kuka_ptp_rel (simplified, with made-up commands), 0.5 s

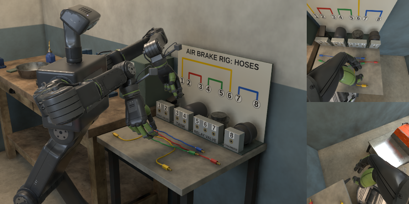R joints 114 51 -92 133 -93 99 -8, 402 -177 289, 37 43 -82, 17 -90 -40, 16, tips 15 31 124, 23 62 125, 6 62 126, -10 40 66, -21 39 60. L joints 118 53 -95 134 -91 96 -7, 400 176 294, 38 -47 -80, -16 -88 44, 15, tips 15 -32 124, 23 -62 126, 6 -62 125, -10 -40 66, -21 -39 60. Torso joints 465. Base. Camera 730 -1238 816, -28 89 -36, 96 29 -1

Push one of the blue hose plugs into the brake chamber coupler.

R: GRIP(15.7)
L: PTP_REL {A1 -0.41, A2 -0.30, A3 -1.04, A4 -0.49, A5 -1.80, A6 1.06, A7 -3.22}
